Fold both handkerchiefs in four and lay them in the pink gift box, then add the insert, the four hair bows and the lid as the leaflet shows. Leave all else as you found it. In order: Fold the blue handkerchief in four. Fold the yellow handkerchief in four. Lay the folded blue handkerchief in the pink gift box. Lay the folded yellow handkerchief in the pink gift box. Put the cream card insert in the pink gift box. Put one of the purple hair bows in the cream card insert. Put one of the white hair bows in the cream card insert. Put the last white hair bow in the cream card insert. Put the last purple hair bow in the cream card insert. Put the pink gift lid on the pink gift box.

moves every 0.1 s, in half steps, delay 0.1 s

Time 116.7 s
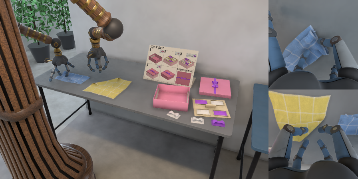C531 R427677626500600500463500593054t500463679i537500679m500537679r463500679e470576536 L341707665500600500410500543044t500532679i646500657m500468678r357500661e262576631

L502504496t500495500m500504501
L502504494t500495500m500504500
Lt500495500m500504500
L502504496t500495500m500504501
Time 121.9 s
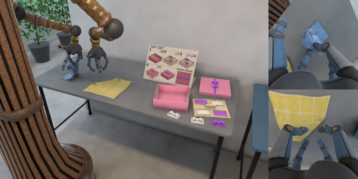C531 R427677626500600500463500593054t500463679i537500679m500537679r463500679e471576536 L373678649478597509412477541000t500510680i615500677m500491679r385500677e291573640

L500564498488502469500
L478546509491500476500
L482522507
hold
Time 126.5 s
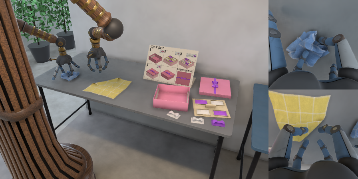C531 R427677626500600500463500593054t500463679i537500679m500537679r463500679e471576536 L349707668500600500417500555060t500540679i644500660m500460678r363500665e270575635

hold
L500496498
L498476498m500500501r495500496
L498452498r495500496
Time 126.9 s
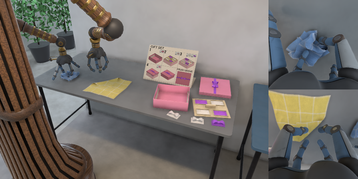C531 R427677626500600500463500593054t500463679i537500679m500537679r463500679e471576536 L349703668500600500417499555059t500540679i644500660m500461679r359500662e269574635

L500434500r495500496
L500428498r496500496e473470523
L500436498r497500497
L500450498
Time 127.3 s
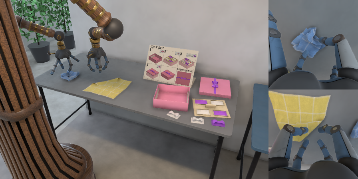C531 R427677626500600500463500593054t500463679i537500679m500537679r463500679e471576536 L349690668500600501417499555059t500540679i644500660m500461679r355500659e262569639

L500472498
hold
hold
hold
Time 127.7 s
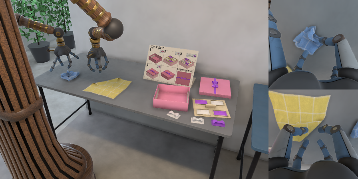C531 R427677626500600500463500593054t500463679i537500679m500537679r463500679e471576536 L349687668500600500417500555059t500540679i644500660m500461679r354500658e261567640

hold
L500498496
L502498496
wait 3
Lt500504501i502500498m500496500r501500501
Lt500520506i493500505m500479505r510500508
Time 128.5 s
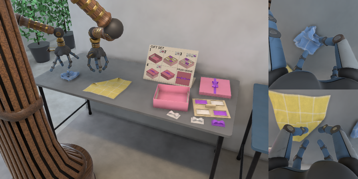C531 R427677626500600500463500593054t500463679i537500679m500537679r463500679e471576536 L349687668500600500417500555060t500540679i644500660m500460679r354500658e261568640

Lt500541506i481500513m500455505r523500516
Lt500556501i476500515m500445501r531500519
Lt500550495i482500510m500448495r527500514
Li492500503
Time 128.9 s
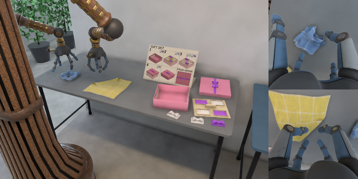C531 R427677626500600500463500593054t500463679i537500679m500537679r463500679e471576536 L349687668500600500417500555154t500588684i619500677m500414684r378500674e261568640

Li500500499
Lt500505498i504500496
Lt500502499
Li502500497
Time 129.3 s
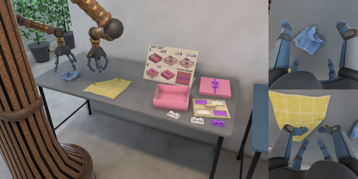C531 R427677626500600500463500593054t500463679i537500679m500537679r463500679e471576536 L349687668500600500417500555195t500609679i612500680m500391679r389500678e261568640

Li497500499
R503500490t500501500i497500499m500498499r502500499 L509498486500496500500t500491501i491500501m500505500r506500501
R511502479t500507497i488500495m500489496r511500496 L528498467500488500500t500487501i486500501m500511500r512500501
R522506465500502500500t500502500i497500500m500498500r503500500 L549498444500478500500t500488500i488500500m500511499r512500500
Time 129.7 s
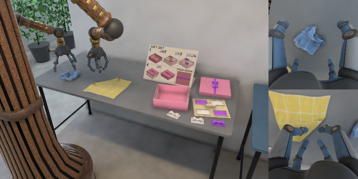C531 R427677625500600500463500593053t500463679i536500679m500536679r464500679e471576534 L350687666500600500415500553192t500606679i607500679m500393679r393500679e262569639

R531510450t500505498i492500497m500493497r507500497 L566498427502472500500t500493499i489500499m500510499r510500499
R535512442502502500500t500512495i484500492m500484492r516500492 L572500418502468500500t500495499i489500499m500510499r510500499
R537512438t500501500i499500500m500499500r501500500e523490449 L574500416500468500500t500496500i489500500m500512500r511500500
R537512438500502500500t500504499i494500498m500494498r507500498 L574500418500468500500t500495500i487500500m500512500r512500500
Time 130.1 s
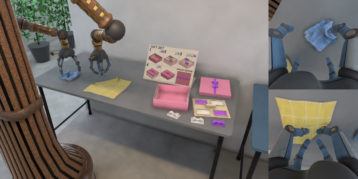C531 R434680614500600501465499593030t500474675i522500673m500523673r477500673e476575522 L365687650500600500406500533167t500594679i592500679m500408679r407500679e272579631

R537514438t500492504i513500506m500512506r488500506 L570500420502468500500t500493500i487500500m500513500r512500500
R535514440498502500500 L570500420502468500500t500492500i488500500m500513500r512500500
R535512440498502500500 L572500420500468498500t500491500i488500500m500513500r512500500
R533512440500502500500 L572500418500468498500t500491500i487500500m500513500r512500500e563532453
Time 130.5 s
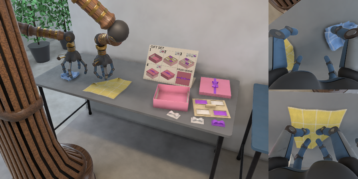C531 R443683601500600501466499594044t500467678i531500678m500532678r469500678e480572509 L382687633499600500400499508144t500586679i577500679m500423679r422500679e284588620

R535512438500502500500 L570500418502468500500t500491500i488500500m500512500r512500500
R535512440498502500500 L570498420502468500500t500491500i488500500m500512500r512500500
R533510444498502500500 L570498420500468498500t500491500i488500500m500512500r512500500
R526508453500502500500 L562500429500472498500t500490500i488500500m500512500r512500500
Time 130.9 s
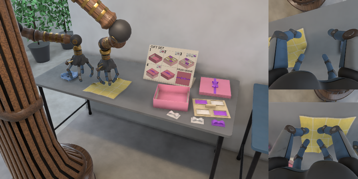C531 R451686587500600500467500594047t500466679i534500679m500533679r467500679e483568498 L398687615498600500402499482118t500575679i563500679m500437679r436500679e299594609

R518506467500502500500 L547500444502478498500t500489500i488500500m500512500r512500500
R509502480 L530498465502486496500t500488500i488500500m500512500r512500500
R500500492 L511498487t500488500i488500500m500512500r512500500
Lt500488500i488500500m500512500r512500500
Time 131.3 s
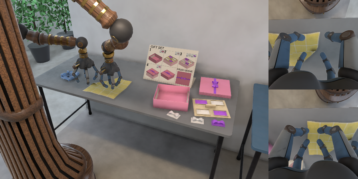C531 R455687581500600501468499595047t500466679i534500679m500533679r467500679e483566494 L408687604499600501405499468090t500561679i549500679m500451679r450500679e306596604

Lt500488500i488500500m500512500r512500500
Lt500488500i494500500m500510500r512500500
L498500498500500500500t500488500i495500500m500505500r505500500
Lt500488500i496500500m500503500r505500500
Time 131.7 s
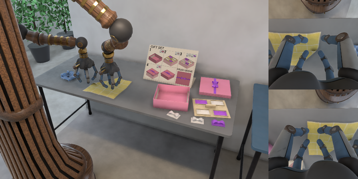C531 R455687581500600500468500595047t500466679i534500679m500533679r467500679e483566494 L408687604500600501405500468060t500544679i537500679m500465679r464500679e305596604

Lt500498500i498500500m500502500
Lt500495498i488500496m500512496r513500496
L496498500t500498500i499500500m500501500r501500500
Lt500496500e503496510
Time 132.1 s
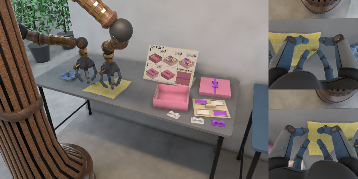C531 R455687581500600500468500595047t500466679i534500679m500533679r467500679e483566494 L408687604500600501405500468048t500539678i531500677m500470677r470500678e305596604

R496498502 L494498502t500497501
Lt500497498i496500498m500504498r504500498
R496498500 Lt500489495i483500492m500516492r516500492
Lt500499500i501500500m500498500r499500500
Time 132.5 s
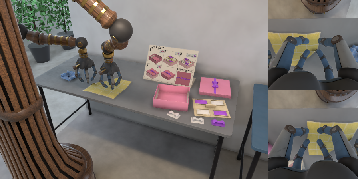C531 R455687581500600500468500595047t500466679i534500679m500533679r467500679e483567494 L407687605500600500405500468040t500532677i528500676m500473676r472500676e305595605

hold
R498500498 L496500500
R498514498 L496514500i505500502r495500502
R498532498 L496534500
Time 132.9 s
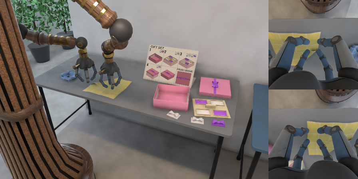C531 R455688581500600500468500595047t500466679i534500679m500533679r467500679e483567494 L407688605500600501405500468047t500533678i533500678m500467678r468500678e305595605

R498550498500502500500 L496550500
R498558496 L496558500498502500500
R496554496 L496552500
R498542498 L496542500500500498500
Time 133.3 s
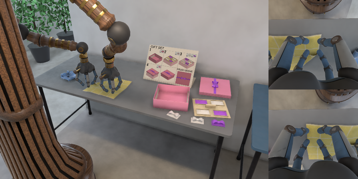C531 R455699581500600500469500595047t500466679i534500679m500534679r467500679e478572497 L407699605499600500405499469048t500534678i533500679m500466678r467500679e309595603

R498534498 L496534500
R498528498 L496530500
R498516500 L498518498
R498506500t500502500i498500500m500498500r502500500 Lt500499500i498500500m500501500r502500500
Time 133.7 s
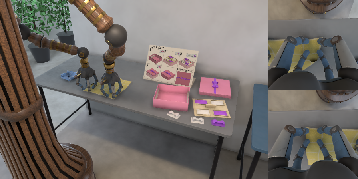C531 R455707580500600500469500595047t500466679i533500679m500533679r467500678e476574499 L407707605500600500405500469047t500533678i533500678m500466678r467500679e311595602

R498502500t500505500i496500500m500496500r504500500 L498502498t500496501i496500501m500503501r504500501
R496502500
Rt500504500i496500500m500496500r504501500 L500502498t500496500i496500500m500504500r505500500
R498502500t500504500i496500500m500496500r504501500 Lt500495500i495500500m500505500r506500500
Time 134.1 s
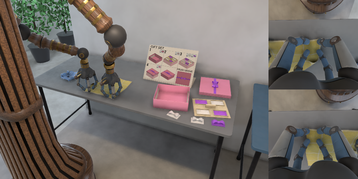C531 R454707581500600500469500595039t500471679i530500678m500530678r471499678e476575499 L407707605500600500405500469042t500530679i530500679m500469679r470500679e311595602

R498502502t500504500i496500500m500496500 L498504498t500495500i495500500m500505500r506500500
R496502502t500504500i496500500m500496500r503500500 L498504498t500496500i495500500m500505500r505500500
Rt500504500i496500500m500496500r503500500 L498504498t500495500i495500500m500505500r506500500
Rt500504501i496500501m500496501r503500501 L498504498t500496500i495500500m500505500r506500500
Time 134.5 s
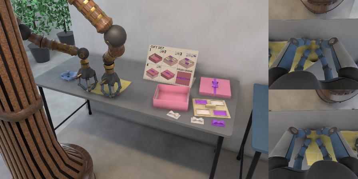C531 R454707581499600500469500595031t500476678i526500678m500526678r475500678e476575500 L408707604500600500405500469031t500524679i525500679m500474679r476500679e312595602

R498502500t500504501i496500501m500496501r503500501 L498504498t500496500i495500500m500505500r505500500
R496502500t500504500i496500500m500495500r504500500 L498504498t500496500i495501500m499505500r506500500
Rt500506500i494500500m500494500r505500500 L498504498t500496500i495501500m499505500r506500500
R498504498t500506500i495500500m500494500r505500500 L498504500t500496500i495501500m499505500r506500500
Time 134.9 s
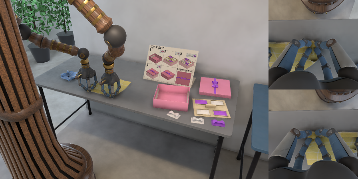C531 R453707581499600500469499595021t500481679i522500679m500521679r479500679e475575500 L408707604500600500405500469020t500519679i520499679m501479679r483500679e312595602

R498504498t500505500i495499500m499495500r504500500 L498504500t500496501i495501500m500505500r506500500
R498504498t500506500i499499500m499494500r505500500 L498504498t500496501i495501500m499505500r506500500
R498504500t500507499m499493499r505500500 Lt500495500i495501500m499506500r506500500
Rt500507499m499493499r505500500 L498504498t500494500i494501500m499506500r507500501
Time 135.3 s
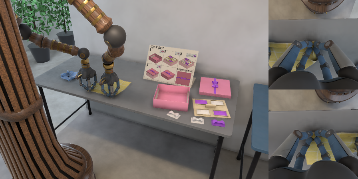C531 R453707581499600501469499595010t500486680i520501680m501516680r483500679e475575500 L409707604500600500405500469011t500514679i515499679m501483680r489500680e313595603

Rt500506499m500499499r506500499 Lt500494499i494501499m499507499r508500500
Rt500507499r501500499 Lt500494500i493500499m499502499r508499500
Rt500505497i493500497m499493497r507499497 L496508498t500492498i491500499r503500498
Rt500515490i479500488m499477487r521498487 Lt500490499i490500500
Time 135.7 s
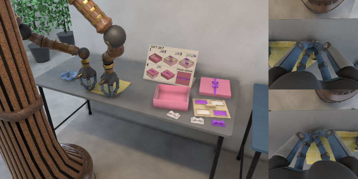C531 R453707581500600500469499595004t500491680i520500680m501516680r485502680e475575500 L409706604500600500405500469008t500512681i513500681m502484681r493500682e313595603

Rt500523483i466499478m499464476r534498477 Lt500490498i489500499
Rt500527480i464499474m499461471r538499471 Lt500488495i487501493m499513494r514502495
R498504498t500527481r538499472 Lt500479486i472501482m499527484r531503484
Lt500470478i459502469m499539473r544503471
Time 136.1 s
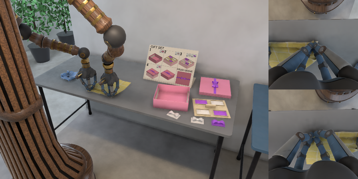C531 R452707582500600501469499595002t500492679i516500678m501513679r487501679e475575500 L409706604500600499405499469003t500509683i509498683m501486680r492497683e313595603

Lt500468476i455502466m499540470r547502466
R500500498 L496506502e504496506
R500486498 L494492502e498496508
R498470498 L494476500i456501466
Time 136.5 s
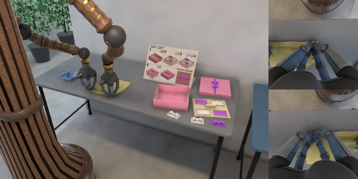C531 R453707582500600500469499595001t500492679i516500678m501513679r487501679e476575500 L409706604500600499405500469002t500509682i509499683m503488679r495498681e312595604

R498458498 L496462498m497538471
R498456498 L496456498
R496460498 L496460498
R498468498 L498468500
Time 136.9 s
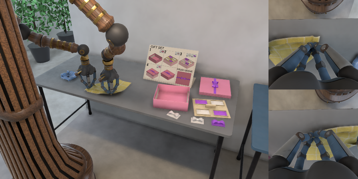C531 R453698581500600500469500595001t500492679i516500678m501513679r487501679e479571497 L409698604500600500405500469002t500509681i509499683m503488679r495498681e309595603

R498482500 L498482500t500488493i484501491m497513494r515502493
Lt500489493i486501490r511502491
L498500500i485501489m497514493r512502490
Lt500484490i481500486m498518490r518502486
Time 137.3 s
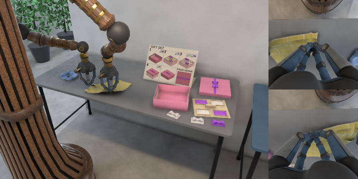C531 R453695582500600500469500595001t500492679i516500678m501513679r487501679e480570496 L409695604500600500405500469004t500511682i509500682m502487680r492498682e308595604

Lt500483489i478500484m499520487r521501484
Lt500487492i482500489m499516491r517501489
Lt500492495i489500494m499509495r509501494
Lt500494497i493499496m499505497r506501496
Lm498505497
R500500498 Lt500494497
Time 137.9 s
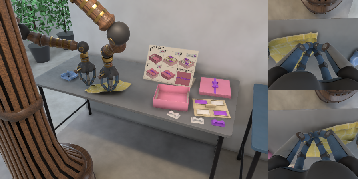C531 R453695582500600500469500595001t500492679i516500678m501513679r487501679e480570496 L409695604500600500405500469005t500510681i510499681m501486680r491498680e308595604

Lt500494496
L498500498i493499495r507502496
Li493499496
Lt500495497r506502496
hold
Li493499496m499506496
hold
